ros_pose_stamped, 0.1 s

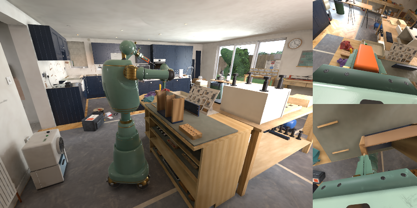R 442 -32 1139, -1 -1 -100, -1 -100 1, 0. L 443 494 1440, 88 2 -48, 1 -100 -2, 42. Base. Camera -253 -1272 1431, 41 85 -32, 90 -44 -1
right_pose: {position: {x: 0.4418, y: -0.0318, z: 1.1394}, orientation: {x: 1.000, y: -0.007, z: -0.006, w: 0.005}}
right_gripper: {position: 0.0000}
left_pose: {position: {x: 0.4427, y: 0.4944, z: 1.4395}, orientation: {x: -0.861, y: 0.002, z: -0.509, w: 0.011}}
left_gripper: {position: 0.0418}
base: {forward: 0.0000, left: 0.0000, turn_left: 0.000}

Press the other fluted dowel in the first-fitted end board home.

right_pose: {position: {x: 0.4412, y: -0.0323, z: 1.1376}, orientation: {x: 1.000, y: -0.006, z: -0.002, w: 0.004}}
right_gripper: {position: 0.0050}
left_pose: {position: {x: 0.4420, y: 0.4941, z: 1.4401}, orientation: {x: -0.860, y: 0.002, z: -0.510, w: 0.010}}
left_gripper: {position: 0.0318}
base: {forward: -0.0001, left: 0.0001, turn_left: 0.000}
